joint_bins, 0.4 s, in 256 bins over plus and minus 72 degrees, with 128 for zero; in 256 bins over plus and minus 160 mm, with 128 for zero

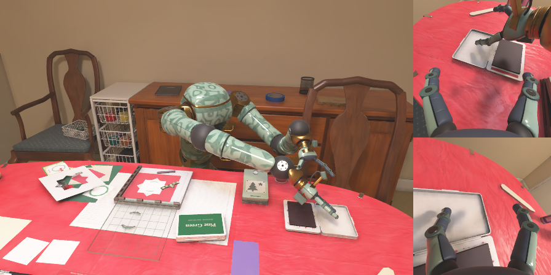R joints 114 11 -118 47 -106 21 -75, 725 -45 52, 86 25 -45, 47 -75 47, 81, tips 0 -47 96, 0 45 97. L joints 71 13 -29 92 -147 76 -79, 608 29 74, 75 -40 -53, -47 -88 1, 83, tips 0 58 92, 0 -57 92. Torso joints 136. Camera 1035 -657 547, -75 52 -42, 57 82 -1

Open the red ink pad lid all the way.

133 125 127 135 106 153 179 255 128 120 123 128 134 124 135 136 140 137 130 125 128 255 128 128 128 128 128 128 128
